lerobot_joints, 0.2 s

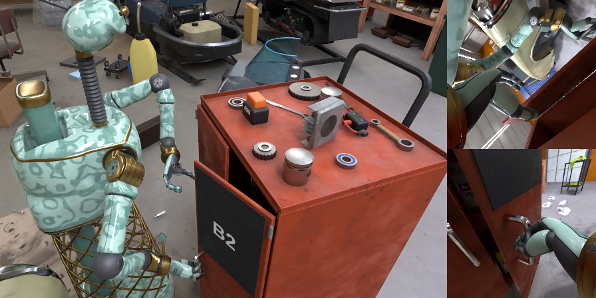R joints 135 133 -30 105 -74 56 13, 228 -287 541, 73 30 -61, 38 -93 0, 0, tips 11 41 102, 18 39 104, 3 39 104. L joints 116 -9 38 119 -72 60 -97, 246 -175 819, 44 -90 -3, 90 44 1, 56, tips 13 -5 105, 18 -74 106, 4 -73 105. Torso joints 501. Camera -5 -885 1502, 38 71 -59, 89 -46 2
{"right_j1.pos": 134.6, "right_j2.pos": 132.8, "right_j3.pos": -30.3, "right_j4.pos": 105.1, "right_j5.pos": -74.0, "right_j6.pos": 56.2, "right_j7.pos": 13.0, "right_grip.pos": 0, "right_thumb_x.pos": 11.3, "right_thumb_y.pos": 40.7, "right_thumb_z.pos": 101.6, "right_index_x.pos": 17.7, "right_index_y.pos": 38.6, "right_index_z.pos": 103.9, "right_middle_x.pos": 3.4, "right_middle_y.pos": 39.1, "right_middle_z.pos": 103.8, "left_j1.pos": 116.3, "left_j2.pos": -9.5, "left_j3.pos": 38.3, "left_j4.pos": 119.4, "left_j5.pos": -72.2, "left_j6.pos": 59.6, "left_j7.pos": -97.4, "left_grip.pos": 69, "left_thumb_x.pos": 12.7, "left_thumb_y.pos": -5.1, "left_thumb_z.pos": 104.7, "left_index_x.pos": 17.7, "left_index_y.pos": -73.7, "left_index_z.pos": 105.6, "left_middle_x.pos": 3.6, "left_middle_y.pos": -73.4, "left_middle_z.pos": 105.3, "t1.pos": 500.6}

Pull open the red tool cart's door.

{"right_j1.pos": 134.3, "right_j2.pos": 133.0, "right_j3.pos": -30.4, "right_j4.pos": 104.8, "right_j5.pos": -74.4, "right_j6.pos": 56.5, "right_j7.pos": 13.7, "right_grip.pos": 0, "right_thumb_x.pos": 13.3, "right_thumb_y.pos": 50.7, "right_thumb_z.pos": 95.6, "right_index_x.pos": 17.7, "right_index_y.pos": 30.6, "right_index_z.pos": 100.9, "right_middle_x.pos": 3.4, "right_middle_y.pos": 35.1, "right_middle_z.pos": 102.8, "left_j1.pos": 116.3, "left_j2.pos": -9.5, "left_j3.pos": 38.3, "left_j4.pos": 119.4, "left_j5.pos": -72.2, "left_j6.pos": 59.6, "left_j7.pos": -97.4, "left_grip.pos": 70, "left_thumb_x.pos": 12.9, "left_thumb_y.pos": -4.7, "left_thumb_z.pos": 104.7, "left_index_x.pos": 17.7, "left_index_y.pos": -73.9, "left_index_z.pos": 105.6, "left_middle_x.pos": 3.6, "left_middle_y.pos": -72.9, "left_middle_z.pos": 105.3, "t1.pos": 500.5}
